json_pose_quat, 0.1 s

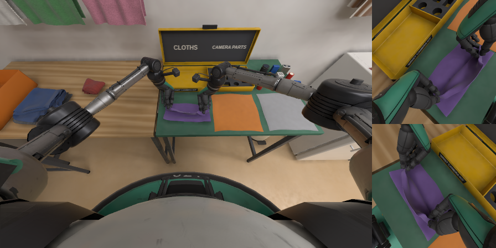R 472 -86 43, -58 -1 -82, 76 37 -54, 0, tips 15 37 125, 21 51 126, 4 52 125, -13 47 122, -27 49 110. L 502 88 47, -57 1 -82, -76 37 53, 0, tips 14 -37 126, 22 -49 125, 2 -47 125, -13 -47 121, -27 -49 109. Base. Head 0 57. Camera 90 0 568, 50 0 -87, 0 -100 0
{"right": {"position": [0.472, -0.086, 0.043], "rotation": [0.250, -0.533, -0.790, 0.173], "gripper": 0.000, "thumb": [0.015, 0.037, 0.125], "index": [0.021, 0.051, 0.126], "middle": [0.004, 0.052, 0.125], "ring": [-0.013, 0.047, 0.122], "little": [-0.027, 0.049, 0.110]}, "left": {"position": [0.502, 0.088, 0.047], "rotation": [0.245, 0.535, -0.790, -0.172], "gripper": 0.000, "thumb": [0.014, -0.037, 0.126], "index": [0.022, -0.049, 0.125], "middle": [0.002, -0.047, 0.125], "ring": [-0.013, -0.047, 0.121], "little": [-0.027, -0.049, 0.109]}, "base": [0.000, 0.000, 0.000], "head": [0.001, 0.999]}

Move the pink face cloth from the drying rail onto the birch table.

{"right": {"position": [0.476, -0.086, 0.034], "rotation": [0.263, -0.529, -0.786, 0.182], "thumb": [0.017, 0.057, 0.117], "index": [0.020, 0.040, 0.122], "middle": [0.004, 0.047, 0.123], "little": [-0.027, 0.050, 0.109]}, "left": {"position": [0.507, 0.087, 0.037], "rotation": [0.259, 0.532, -0.786, -0.181], "thumb": [0.019, -0.071, 0.110], "index": [0.019, -0.032, 0.117], "middle": [0.005, -0.039, 0.121]}}
